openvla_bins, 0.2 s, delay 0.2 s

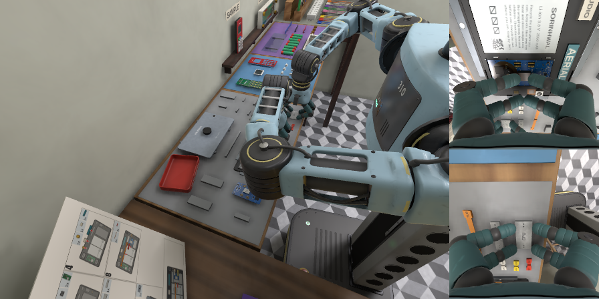R 267 -126 908, 5 68 73, 91 26 -32, 20, tips 19 -18 109, 19 18 110, -19 18 109, -19 -19 110. L 164 -43 828, 11 58 80, -91 -26 32, 9, tips 19 12 109, 19 -12 109, -19 -8 109, -19 7 109. Base. Camera 586, -5 -68 -73

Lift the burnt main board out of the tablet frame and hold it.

128 128 128 128 128 128 45 128 128 128 128 128 128 128 128 128 128 128 128 127 125 125 128 128 128 0 128 128 128 128 128 128 128 128 128 128 128 128 128 128 128
